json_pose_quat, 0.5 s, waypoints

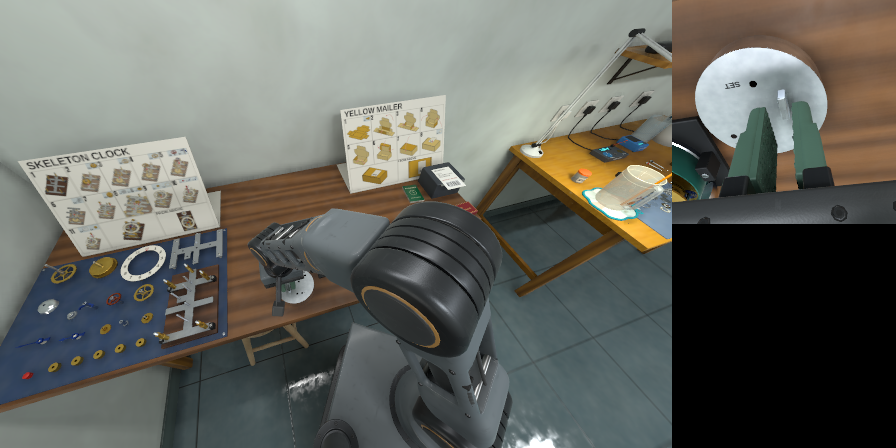R 214 388 62, 0 0 -100, -55 83 0, 15. Base. Head 17 52. Camera 12 189 643, 59 18 -79, 29 -96 0
{"arm": {"position": [0.214, 0.388, 0.062], "rotation": [0.001, -0.289, 0.957, 0.001], "gripper": 0.015}, "base": [0.000, 0.000, 0.000], "head": [0.298, 0.909]}

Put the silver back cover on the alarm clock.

{"arm": {"position": [0.214, 0.389, 0.042], "rotation": [0.001, -0.293, 0.956, 0.001]}}
